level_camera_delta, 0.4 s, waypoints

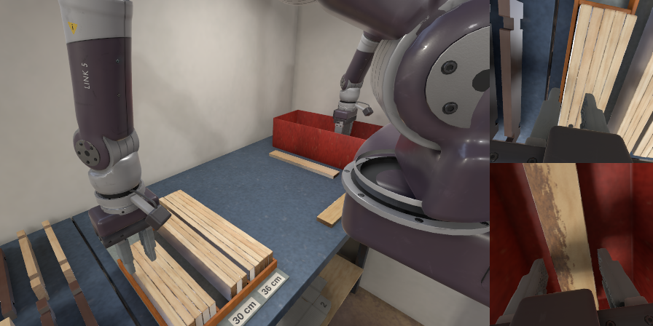R 390 368 956, 0 100 1, 71 0 70, 63. L -196 350 327, -1 100 1, 71 0 71, 28. Base. Camera 456, -1 44 90, 100 2 0

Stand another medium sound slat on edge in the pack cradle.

R492421479500499500500 L500501499501500499500 B500500500
